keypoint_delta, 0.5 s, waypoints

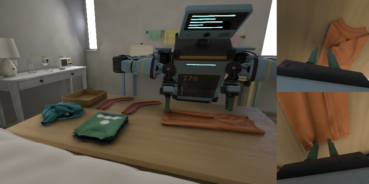R 153 315 781, -6 97 -25, -22 -26 -94, 30. L 478 308 774, -3 99 -16, -22 -16 -96, 31. Base. Camera 354, 0 27 96, 100 0 0

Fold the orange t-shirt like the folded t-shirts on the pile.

R495443501508498537507514535 L496452489506508525506497527
